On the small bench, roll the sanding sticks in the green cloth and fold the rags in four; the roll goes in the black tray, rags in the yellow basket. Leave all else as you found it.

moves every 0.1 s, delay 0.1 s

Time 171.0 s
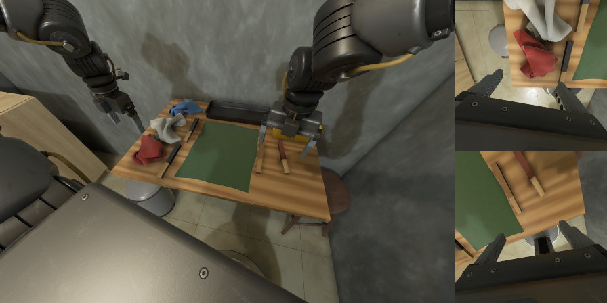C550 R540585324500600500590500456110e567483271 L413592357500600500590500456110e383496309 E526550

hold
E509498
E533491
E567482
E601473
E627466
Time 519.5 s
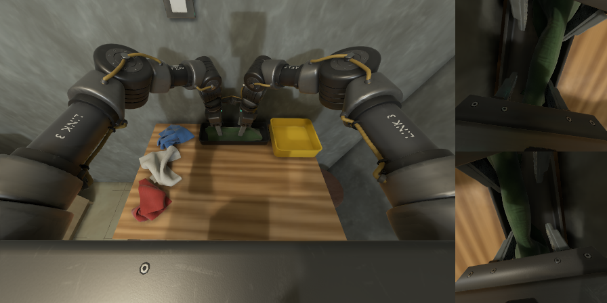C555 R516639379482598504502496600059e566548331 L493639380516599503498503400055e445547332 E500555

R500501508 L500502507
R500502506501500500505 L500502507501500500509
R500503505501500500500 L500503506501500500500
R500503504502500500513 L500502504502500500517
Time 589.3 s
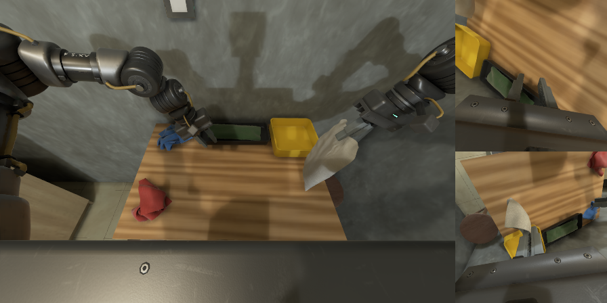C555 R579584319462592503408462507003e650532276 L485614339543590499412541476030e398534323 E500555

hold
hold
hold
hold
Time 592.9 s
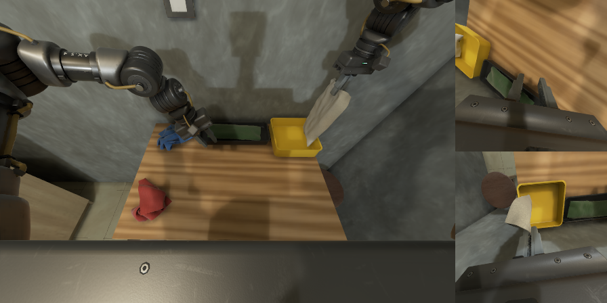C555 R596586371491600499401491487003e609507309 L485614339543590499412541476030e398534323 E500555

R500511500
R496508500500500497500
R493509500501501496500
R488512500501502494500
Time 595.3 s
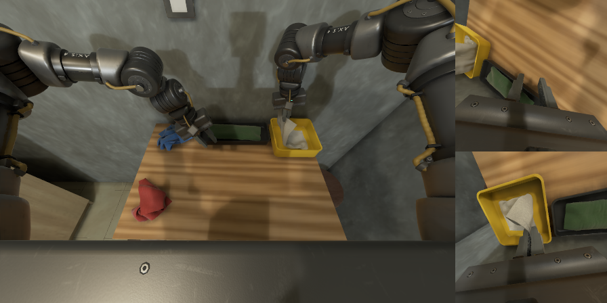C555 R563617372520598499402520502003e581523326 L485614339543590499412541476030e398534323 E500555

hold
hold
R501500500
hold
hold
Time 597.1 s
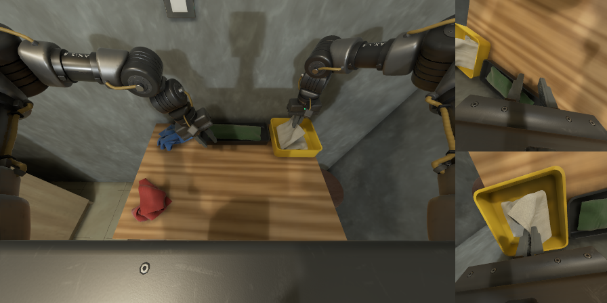C555 R577626371503600500400503504003e601531322 L485614339543590499412541476030e398534323 E500555

R518510498500502508500
R518512498501502508500
R517513498501503508500
R516515499501503508500
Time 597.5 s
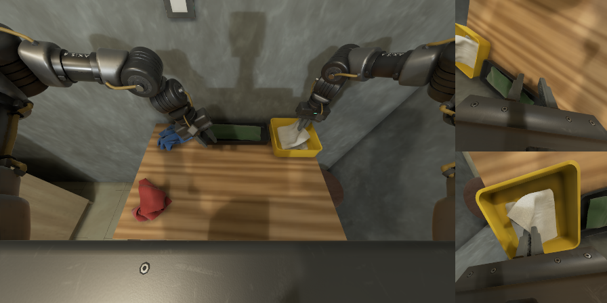C555 R584631370493600500401493507003e611535318 L485614339543590499412541476030e398534323 E500555

R515516499501503508500
R512516499501502507500
R510513499501502506500
R507509499500501504500
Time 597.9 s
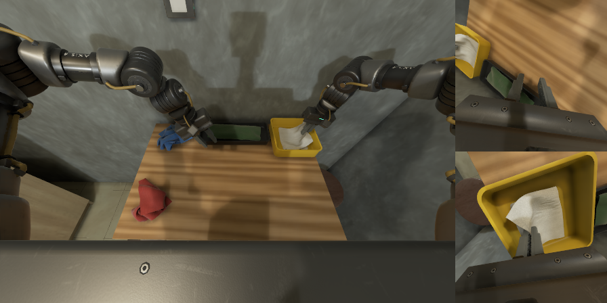C555 R589637370482598502402482510003e619541315 L485614339543590499412541476030e398534323 E500555

R505506500500501503500
R502503500
hold
hold
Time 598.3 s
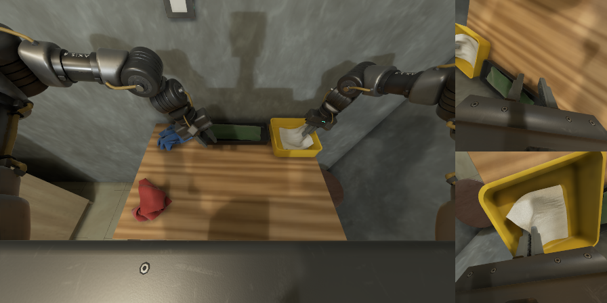C555 R591639370479598502403479511003e621543313 L485614339543590499412541476030e398534323 E500555

hold
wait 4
R500502500500499501500
R501505500500498502500
R502509501500497503500
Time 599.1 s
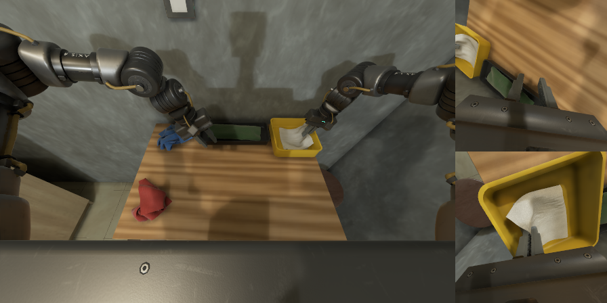C555 R591639370478598502403478510003e621544313 L485614339543590499412541476030e398534323 E500555

R502511501500497504500
R502513501501497505500
R502512501501497505500
R502509502
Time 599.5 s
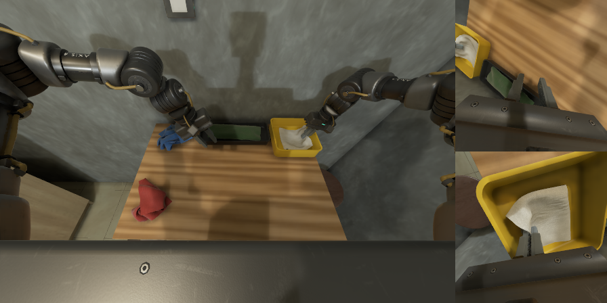C555 R592644370473596501404473506003e621547313 L485614339543590499412541476030e398534323 E500555

R501505501500498502510
R500502501500499501509
hold
hold
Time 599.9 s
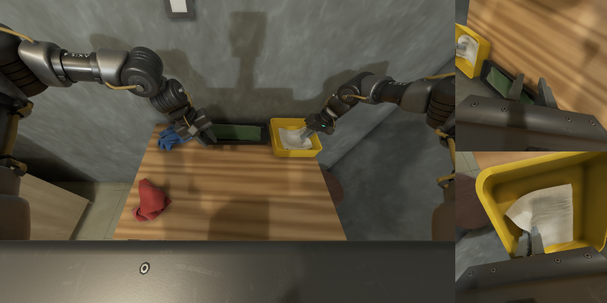C555 R592646371471596501405470504012e621549314 L485614339543590499412541476030e398534323 E500555

R500499499500500500506
R500498499
R501495500
R503488500
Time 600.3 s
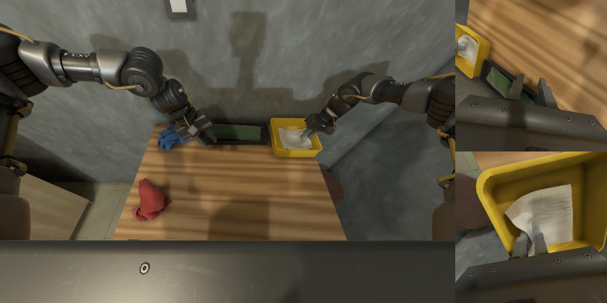C555 R592645370470596501405470504012e621549313 L485614339543590499412541476030e398534323 E500555

R505480500500500500518
R504474498500500499500
R501471495500500498500
R495470492500499496500
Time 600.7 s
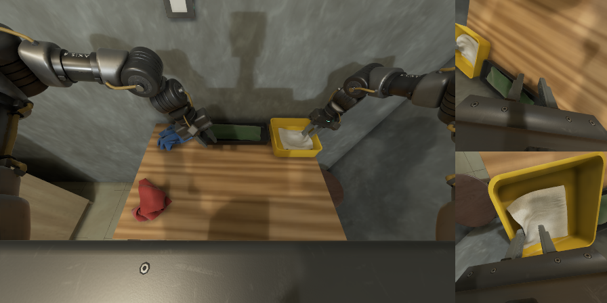C555 R594637370471596501404471504030e622545312 L485614339543590499412541476030e398534323 E500555

R491471490500499494500
R489473489499499493500
R489473489499499493500
R489476490499499494500
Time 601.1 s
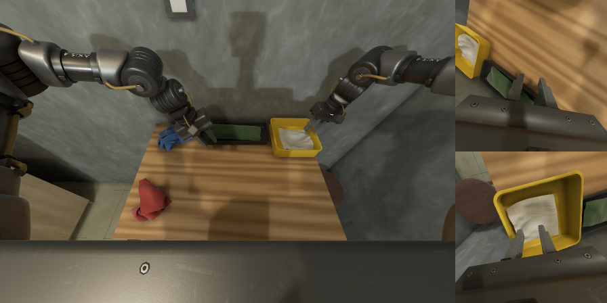C555 R591626366479598501402479503030e624536310 L485614339543590499412541476030e398534323 E500555

R490479491500499495500e496480498
R493485493500500496500
R496490495
R499496497499500499500
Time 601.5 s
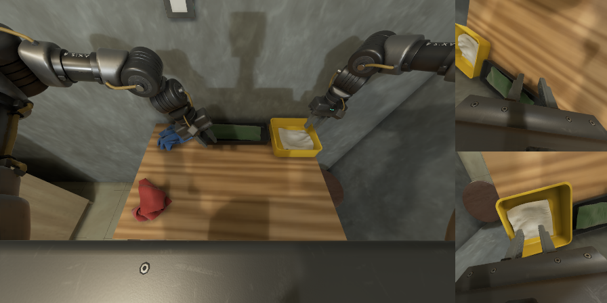C555 R587619363485599501401485502030e622529310 L485614339543590499412541476030e398534323 E500555

R500499499
hold
hold
hold
R495499497499502501506 L496500501500499500500
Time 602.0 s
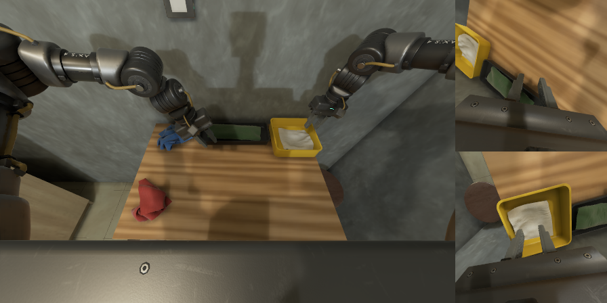C555 R587618363486599500401486502030e622528309 L485614339543590499412541476030e398534323 E500555

R489498494498505502500 L492500502501499500500
R479496488497509503500 L484500504501498499500
R471494484495513504500 L477500505502498499500
R466494480494516504500 L472501506502498498500
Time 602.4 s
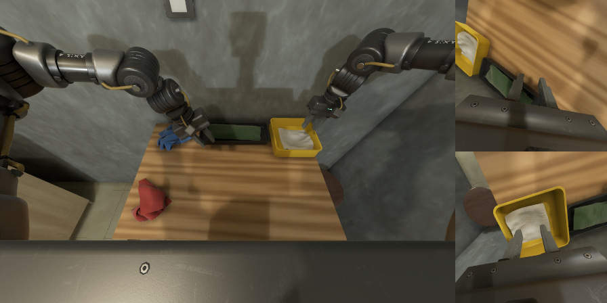C555 R583617360483599499402484509036e622528309 L482614339543590500412542476030e395534322 E500555

R464493479493517505500 L471501507502498498500
R464493479493517505500 L472501507502498498500e476501485
R464493480493516506500 L472501507502497499500
R463495480493516506500 L472501507502497499500
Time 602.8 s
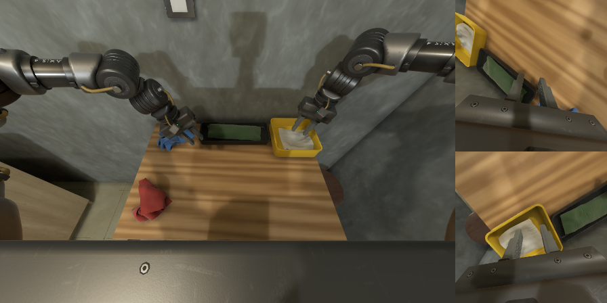C555 R569615353477597495408480532036e623530309 L471614342545589504414545474030e385536316 E500555

R462495481493517506500 L471501507502498499500
R460496483493517505500e495505505 L471501507502498498500
R459498486493517505500e493506507 L471501507502498498500
R458500488493517505500e491508509 L472502508501497498500
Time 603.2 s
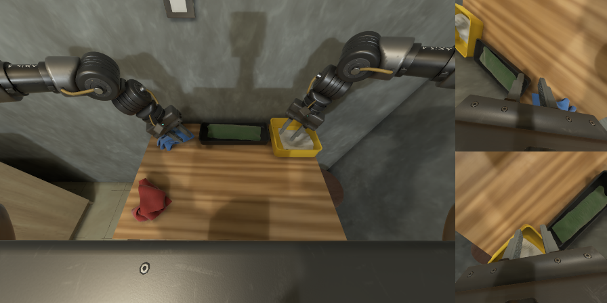C555 R552613345467594492421477557036e621533312 L458614346547588508416547472030e373538308 E500555

R457502490493517506500e487513511 L472502509502497498500
R456504493493516506500e484514513 L473504510502497498500
R454506495494517506500e483515513 L473505510502497499500
R453506496494517505500 L474508511502497499500
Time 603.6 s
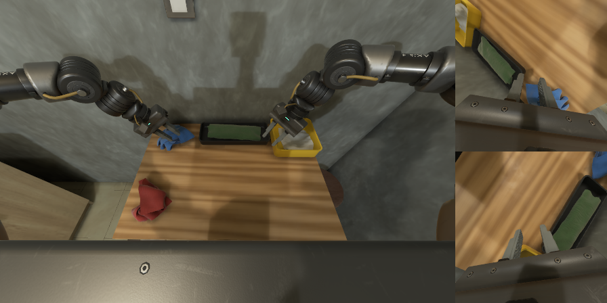C555 R537614341460591492436478573036e617537315 L449616349549586512419550471030e368539303 E500555

R453507496493517505500 L474510512502497498500
R453506497493517506500 L476511513503497498500
R453507497493517506500 L477513514503497498500
R454506497494517505500 L480514515503497498500
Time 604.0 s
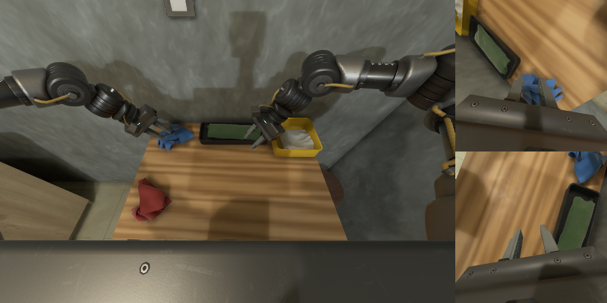C555 R519616340452587494456481588036e609543321 L439619353550585516421553469030e363542298 E500555

R455506497494516505500 L481515515502497498500e496508496
R457506497494515505500 L483514514502497498500e497507497
R464506498495513504500 L485512512502498498500e499505498
R474504499497510503500 L489509509502498499500e498504498
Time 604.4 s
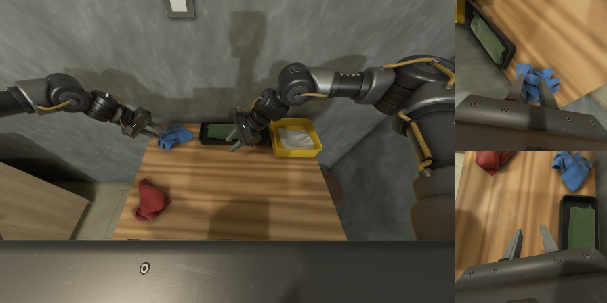C555 R500619339445584498478487597036e598550326 L431625359552583521424556468030e361546296 E500555

R484501499498506502500 L493505506e500504499
R493501499499503501500
R498500499500501501500
L500500500
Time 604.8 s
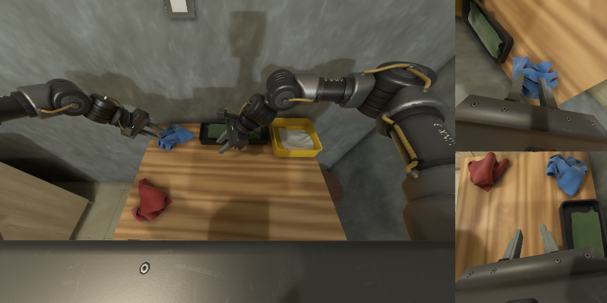C555 R493620339443582501488490599036e593553327 L428628362552582523425557467030e360548296 E500555

hold
hold
L502500499501498499500
L504501498502495498500
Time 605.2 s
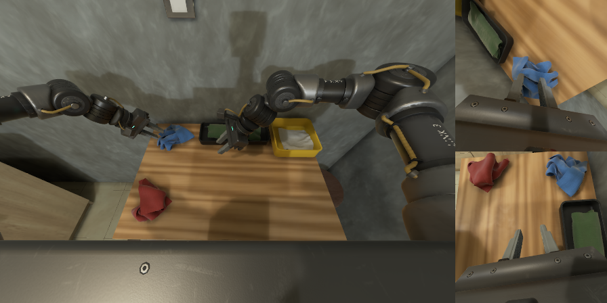C555 R493620339442582501488490599036e593553327 L428628362552582523425557467030e360548296 E500555

L507503495503491497500
L510505494505487496500
L512506493506485494500
L512506493506484494500
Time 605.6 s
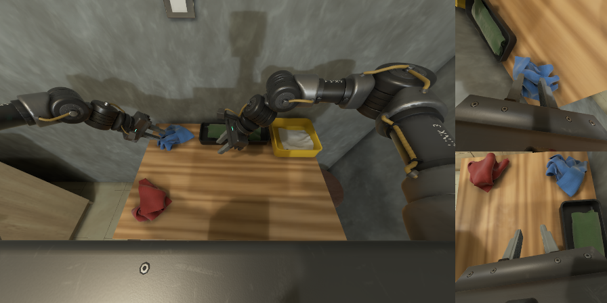C555 R493620338442582501488490599036e593553327 L430629361552579532431561462030e358551292 E500555

L512505493506483494500
L512505493506483494500
L512506493507483494500
L512507494507484494500
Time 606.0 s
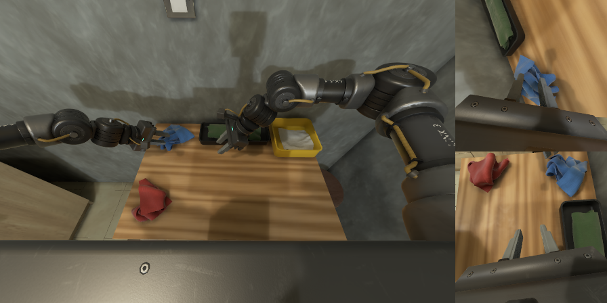C555 R493620339442582501488490599036e593553327 L435631358549571550446570453030e355557288 E500555

L512510496507484494500
L512512500506484494500e507523505
L511515504505485495500e511525509
L511517508505486495500e513528510
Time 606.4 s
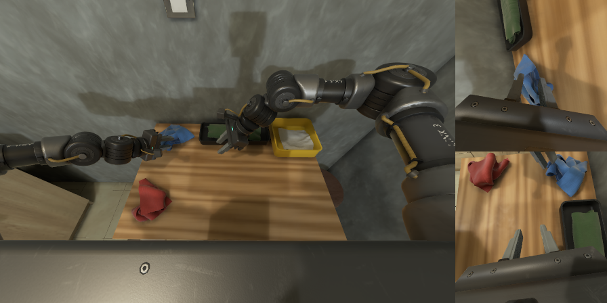C555 R493620339442582501488490599036e593553328 L440635357541563566463578449030e356566287 E500555

L510518511505487496500e515531510
L509518512505488496500e517531510
L509515514504491497500
L509511516503493497500
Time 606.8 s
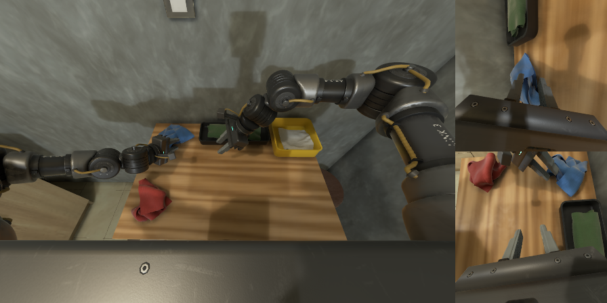C555 R493620338442582501488490599036e593553327 L444641360532556577477583449030e362577291 E500555

L508506518
L507503517
L505500513
L503499508
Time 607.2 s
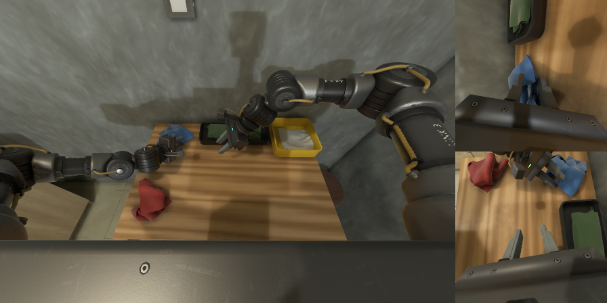C555 R493620338442582501488490599036e593553327 L447645367528553580483585450030e367582295 E500555

hold
L500499501
hold
hold
L500501499500499500492
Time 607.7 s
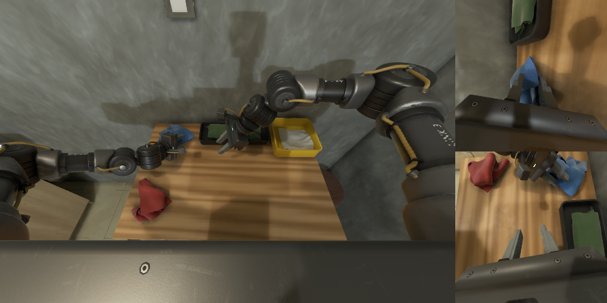C555 R493620338442582501488490599036e593553327 L448645369529553580483585450030e368582297 E500555

L499502498500499500483
L499503497
L499503497500500500486
L499503497
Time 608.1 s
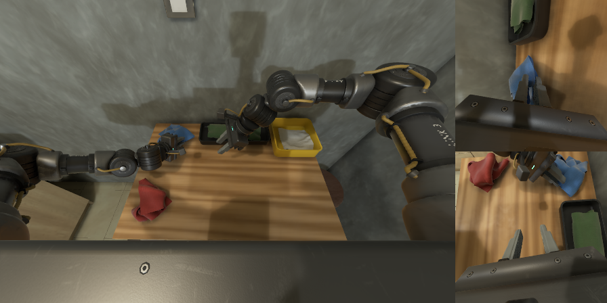C555 R493620338442582501488490599036e593553327 L447646368528553580483585450007e368583296 E500555

L499503497500500500495
hold
L500501498
hold
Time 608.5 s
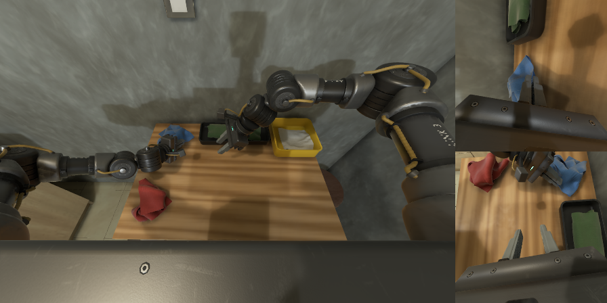C555 R493620339442582501488490599036e593553327 L447647368528553580483585450002e368583296 E500555

hold
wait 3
R501499499500501501504 L499494500499500500500
R502499498500502502500 L499486500496500500500
R504500496500504505500 L499473500492499500500
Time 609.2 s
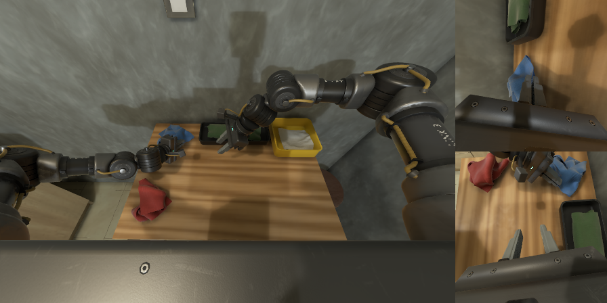C555 R493620338442581501488490599038e593553327 L447646367528553580483585449002e368583295 E500555

R506500494499505507500 L499463499489498500500e495456514
R509500493499506508500 L497456499487498500500e499446518
R508499493500506508500 L496453498486497500500e504443520
R508499493500506508500 L495452498486497500500e508444518
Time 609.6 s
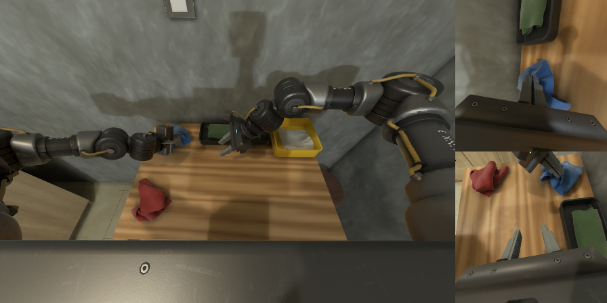C555 R495620336436577505495490599040e600558325 L446633367527562573484578439002e366568300 E500555

R507499493500506509500 L496451497486497500500e511445515
R508499493499507509500 L498451495486497500500e512448513
R508500492499506509500 L501451494487497501500e513451510
R508499492500506508500 L502451493488497501500e512453506
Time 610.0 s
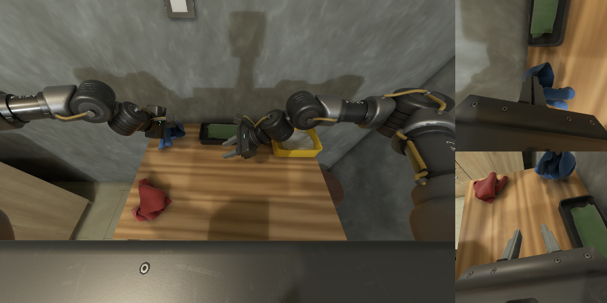C555 R498620334428569511505490599040e609564320 L445614366525574562487566426002e369548305 E500555

R508499493500506508500 L503452493488498500500e512456503
R507499493500507509500 L503452493488498500500e511458500
R507499493499507509500 L504451492488498500500
R508499493500506509500 L506451490489498500500
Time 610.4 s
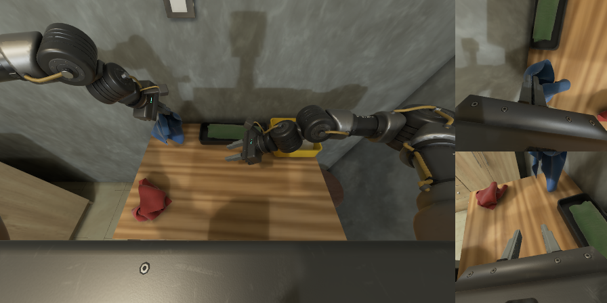C555 R501619331422560517515492599040e617571313 L445595363523583550490554416002e373531307 E500555

R509499494500506508500 L509452487489498500500e516456495
R509500493500506509500 L514456482490498500500e519450491
R508499493499506509500 L519461478492498500500e520452490
R508499492499506508500 L523468474494499500500e519464493
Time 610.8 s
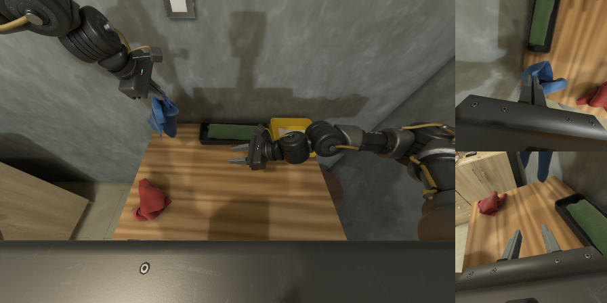C555 R504619328417551524524495597040e625578305 L449576358522590539493541409002e380513304 E500555

R507499494500506507500 L524475473495499500500e517473496
R506500495500505507500 L523481475496500500500e516476495
R505500496500504506500 L520485479496500500500e515476493
R504499496500503505500 L517488483e512481493
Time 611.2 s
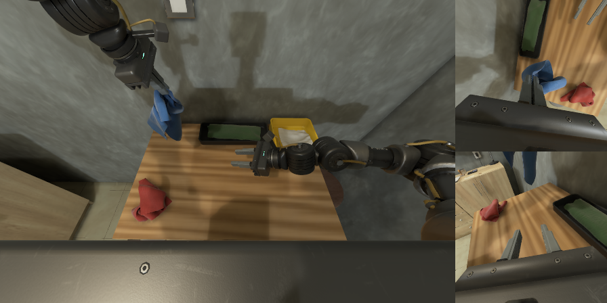C555 R507619326414541530533499594040e631586296 L459565347521592532494534406002e388498301 E500555

R504499497500503504500 L513491486498500499500
L509494490
R501500499500501501500 L505496494
hold
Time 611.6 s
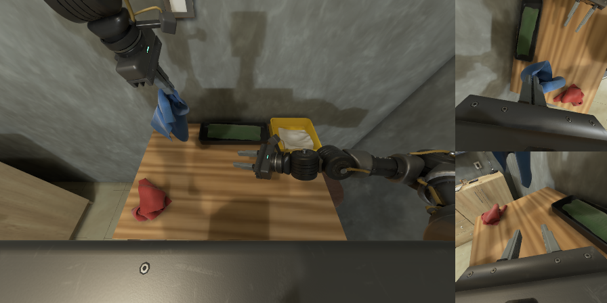C555 R508619325413538533536500593040e632587293 L464561342522593530494532406002e391495300 E500555

hold
hold
hold
hold
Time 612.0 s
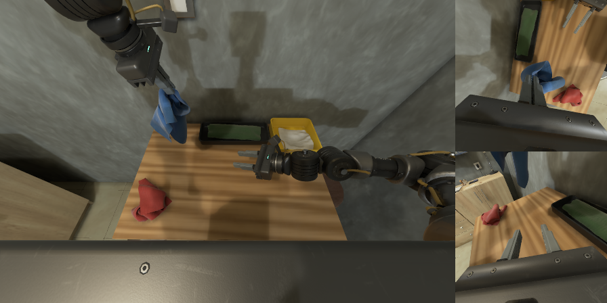C555 R509619324413537533536500593040e632588293 L464561342522593530494532405002e391495300 E500555

hold
hold
hold
hold
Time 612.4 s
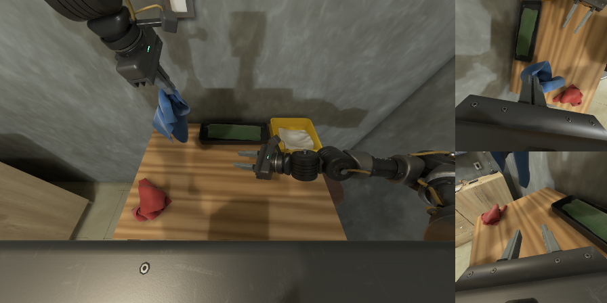C555 R509619325413537533536500593040e632588293 L464561342522593530494532405002e391495300 E500555

hold
hold
hold
hold
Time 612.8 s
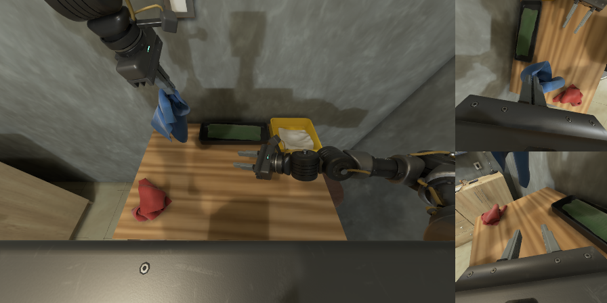C555 R509619325413537533536500593040e632588293 L464561342522593530494532405002e391495300 E500555

hold
hold
hold
hold
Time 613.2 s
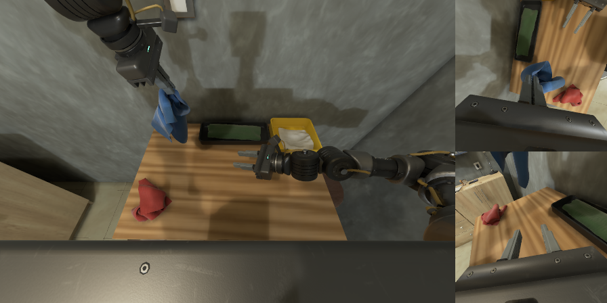C555 R509619325413537533536500593040e632588293 L464561342522593530494532405002e391495300 E500555

hold
hold
hold
hold
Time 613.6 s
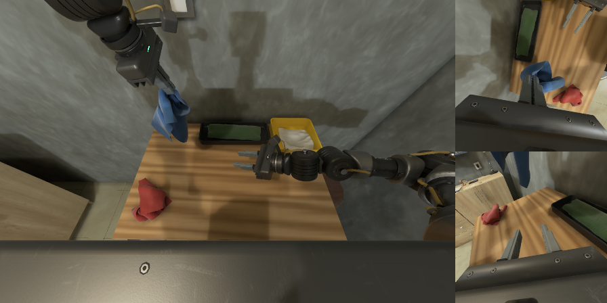C555 R509619325413537533536500593040e632588293 L464561342522593530494532405002e391495300 E500555

hold
hold
hold
hold
R497495499500501501500
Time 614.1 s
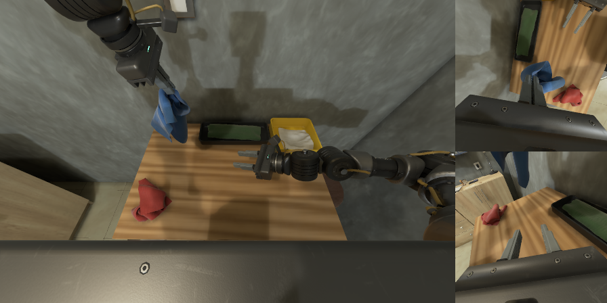C555 R509619325413537533536500593040e632588293 L464561342522593530494532405002e391495300 E500555

R493488499501501502500
R486478498502502504500
R481469498502502505500e487499514
R478464498502503506500e484498518
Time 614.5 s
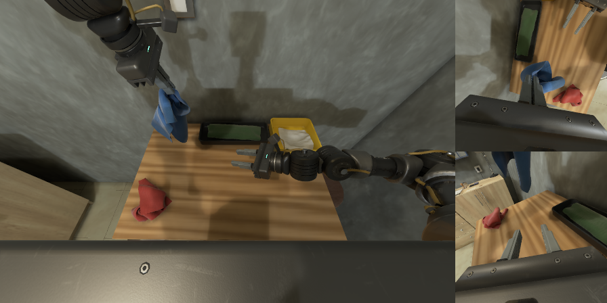C555 R506614324413535535537500593040e630588295 L464561342522593530494532405002e391495300 E500555

R477461498503503507500e481498519
R476460497503503507500
R477460497503503507500
R478464497503503506500
